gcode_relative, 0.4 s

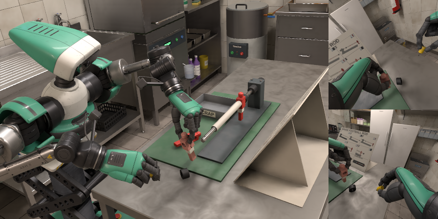R 613 -254 114, 24 50 -83, 96 1 28, 7, tips 15 35 124, 23 57 125, 6 57 125, -10 43 56, -22 42 51. L 632 -77 119, 3 -19 -98, -95 31 -9, 9, tips 15 -30 124, 16 -63 125, 7 -45 64, -10 -41 57, -22 -41 51. Base. Camera 1001 -807 647, -45 76 -46, 88 46 -10

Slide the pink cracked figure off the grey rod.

T1 G91 G1 X0.0 Y0.0 Z0.0 A0.0 B0.0 C0.0 S0.0
T2 G91 G1 X-22.9 Y69.8 Z-4.6 A13.3 B-5.8 C-8.8 S0.0
T2 M100 (middle) 0.0 -0.9 -0.5
T2 M100 (ring) -0.9 -1.1 -1.0
T2 M100 (little) -0.3 -1.0 -0.8
